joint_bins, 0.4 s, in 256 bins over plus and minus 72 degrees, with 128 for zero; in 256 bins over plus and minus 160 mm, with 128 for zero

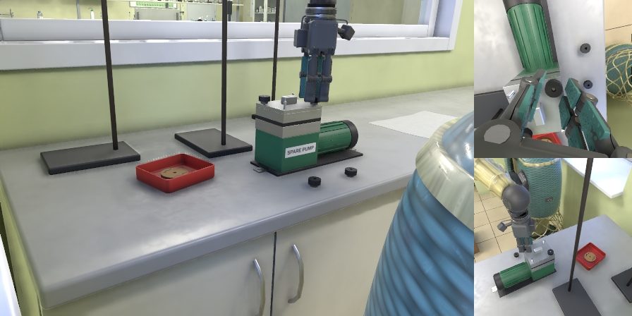R joints 164 35 18 105 -40 -73 143, 664 -343 174, 1 0 -100, -88 48 -1, 32. Torso joints 446. Camera 33 302 320, 77 -54 -32, -57 -82 2

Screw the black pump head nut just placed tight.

121 141 146 127 115 115 59 74 129
